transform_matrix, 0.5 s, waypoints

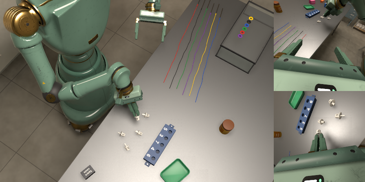R 526 -126 71, 59 -13 -80, -61 -71 -34, 4. L 341 173 126, 51 -71 -48, -81 -58 -1, 110. Camera 828 -529 1376, -26 33 -91, 75 66 3
right matrix: 0.528 -0.613 0.587 0.526 -0.688 -0.714 -0.127 -0.126 0.498 -0.337 -0.799 0.071; gripper: 0.004
left matrix: 0.272 -0.814 0.514 0.341 -0.399 -0.581 -0.709 0.173 0.876 -0.012 -0.483 0.126; gripper: 0.110

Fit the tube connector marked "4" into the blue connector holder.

right matrix: 0.157 -0.874 0.460 0.592 -0.974 -0.214 -0.074 -0.140 0.163 -0.436 -0.885 0.078; gripper: 0.000
left matrix: 0.272 -0.814 0.514 0.341 -0.399 -0.581 -0.709 0.173 0.876 -0.012 -0.482 0.126
